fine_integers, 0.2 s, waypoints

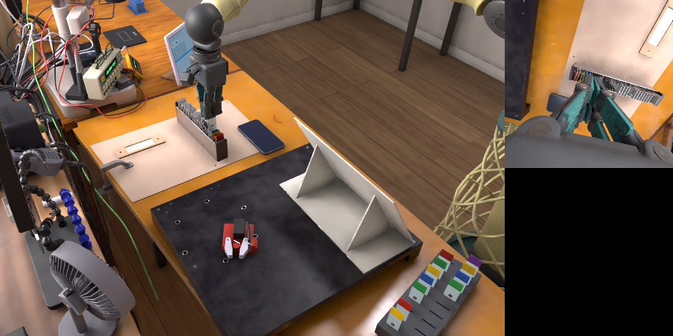R 632 -642 141, 0 0 -100, -5 -100 0, 0. Base. Camera 1157 195 824, -46 -59 -67, -78 62 -1
63232,-64222,14067,31400,-779,-12,13,0,0,0

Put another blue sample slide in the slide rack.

63214,-64285,13629,31414,-780,-11,0,10,6,0
